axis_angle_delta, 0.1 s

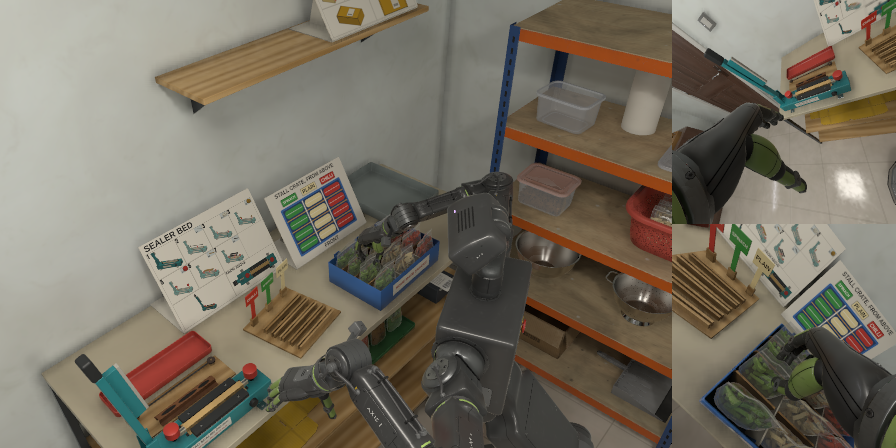R 415 -354 130, 3 -1 -100, 100 -9 3, 26, tips 15 26 124, 24 67 125, 6 67 125, -10 40 66, -21 39 59. L 307 359 345, 0 0 -100, -100 0 0, 96, tips 15 12 123, 21 -106 124, 4 -106 125, -13 -107 122, -28 -104 102. Base. Camera -59 1019 1361, 31 -74 -60, -93 -37 -4

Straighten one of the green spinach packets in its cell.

right position: -0.3 0.1 -1.9; rotation: -0.97 -0.25 0.01 0.5; gripper: 2.5; thumb: 0.0 -0.1 0.0; index: 0.1 0.1 0.0; middle: 0.0 0.0 0.0; ring: 0.0 0.0 -0.1; little: 0.0 0.0 0.0
left position: 0.0 0.0 0.0
base: 0.0 0.0 0.0
